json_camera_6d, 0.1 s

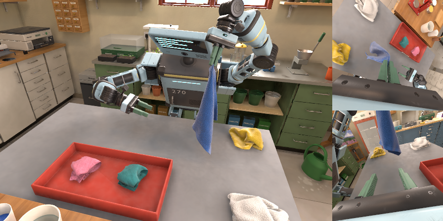R -90 2 1001, 92 38 -1, -21 48 -85, 60. L 187 -190 811, -29 94 17, -94 -25 -23, 4. Base. Camera 1476, 2 -86 -50
{"right": {"position": [-0.090, 0.002, 1.001], "rotation": [0.321, -0.787, -0.527, -0.211, 0.483, -0.850], "gripper": 0.060}, "left": {"position": [0.187, -0.190, 0.811], "rotation": [0.170, 0.225, -0.959, -0.942, -0.250, -0.225], "gripper": 0.004}, "base": [0.000, 0.000, 0.000]}

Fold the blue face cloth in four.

{"right": {"position": [-0.090, 0.002, 1.001], "rotation": [0.321, -0.787, -0.526, -0.211, 0.482, -0.850], "gripper": 0.060}, "left": {"position": [0.187, -0.188, 0.809], "rotation": [0.280, 0.263, -0.923, -0.921, -0.197, -0.335], "gripper": 0.001}, "base": [0.000, 0.000, 0.000]}
